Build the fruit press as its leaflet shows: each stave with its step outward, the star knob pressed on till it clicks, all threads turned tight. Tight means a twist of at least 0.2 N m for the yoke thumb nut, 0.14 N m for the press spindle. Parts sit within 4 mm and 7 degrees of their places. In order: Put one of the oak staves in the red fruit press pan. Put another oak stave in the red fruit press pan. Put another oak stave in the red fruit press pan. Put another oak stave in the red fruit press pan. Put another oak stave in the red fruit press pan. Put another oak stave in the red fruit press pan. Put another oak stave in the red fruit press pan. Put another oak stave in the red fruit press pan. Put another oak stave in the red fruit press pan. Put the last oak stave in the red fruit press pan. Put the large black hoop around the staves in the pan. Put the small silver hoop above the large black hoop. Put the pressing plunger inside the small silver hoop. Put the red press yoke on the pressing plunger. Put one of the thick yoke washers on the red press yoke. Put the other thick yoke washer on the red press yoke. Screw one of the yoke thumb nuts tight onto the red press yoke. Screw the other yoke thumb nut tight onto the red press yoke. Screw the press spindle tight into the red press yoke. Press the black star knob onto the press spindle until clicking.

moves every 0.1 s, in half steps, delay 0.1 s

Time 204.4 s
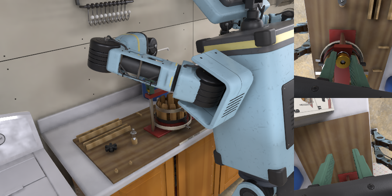C524 R602605586500600500563500423037e676552563 L495610506500600500464500593026e462545438

L500500500499618502500
L500500500500618500497e499510502
L500500500500618500500
L500500500502618501500
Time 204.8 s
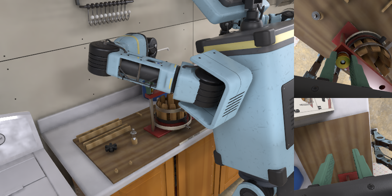C524 R602605586500600500563500423037e676552563 L495610506500600499558500581026e461549438

L500500500502618501500
L500500500500618500500
L501500498499618502500e499508502
L500500500502618501500
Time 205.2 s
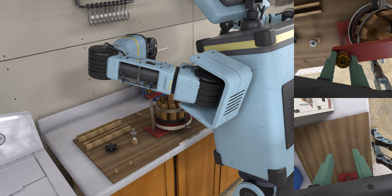C524 R602605586500600500563500423037e676552563 L495610506500600500600500507026e461552438

L500500500502620501500
L500500500500618500500e499510502
L500500500499618502500
L500500500500614503500
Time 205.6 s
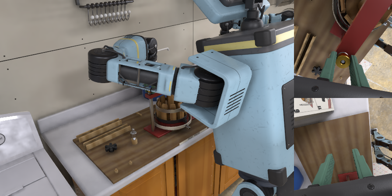C524 R602605586500600500563500423037e676552563 L495610506500600500576500435026e460554438

L500500500500586500500
L500500500500556500500
L500500500500542500500e500498497
L500500500500538500500
